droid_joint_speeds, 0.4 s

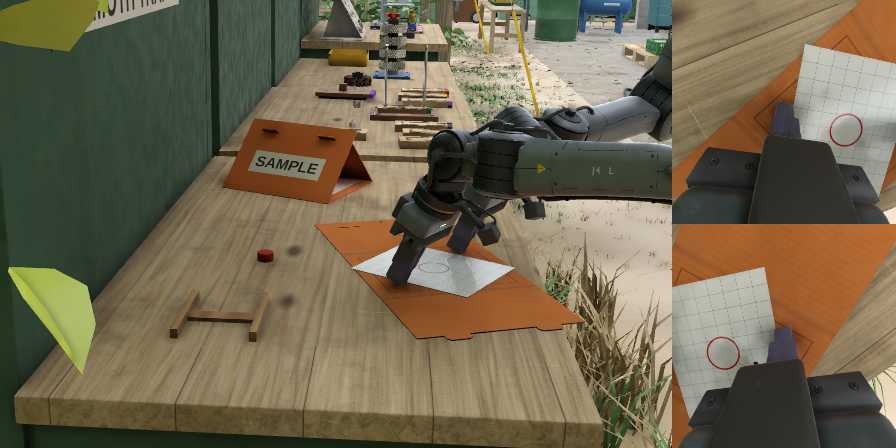R joints 5 26 -38 105 17 -86 62, 455 -227 19, 34 -26 -90, -61 -79 0, 0. L joints 26 -8 -33 64 -21 -64 18, 566 -83 19, 34 -25 -91, -61 -79 0, 0. Torso joints 485. Base. Camera 724 1222 489, -5 -96 -29, -100 4 2

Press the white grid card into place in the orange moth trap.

[0.03, -0.01, -0.03, -0.01, 0.01, -0.02, 0.01, 1.00, 0.00, 0.00, -0.01, 0.02, 0.01, -0.01, 0.01, 1.00, 0.000, 0.000, 0.000, 0.000]
